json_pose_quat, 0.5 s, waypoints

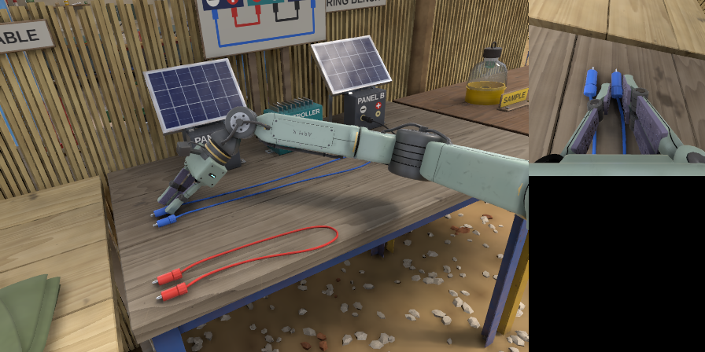R 847 378 29, 15 75 -64, 97 0 23, 16. Base. Camera 142 442 412, 82 -35 -45, -44 -90 -10
{"arm": {"position": [0.847, 0.378, 0.029], "rotation": [0.213, -0.605, -0.675, -0.364], "gripper": 0.016}, "base": [0.000, 0.000, 0.000]}

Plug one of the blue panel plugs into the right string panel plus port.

{"arm": {"position": [0.844, 0.292, 0.067], "rotation": [0.189, -0.676, -0.596, -0.390], "gripper": 0.000}}
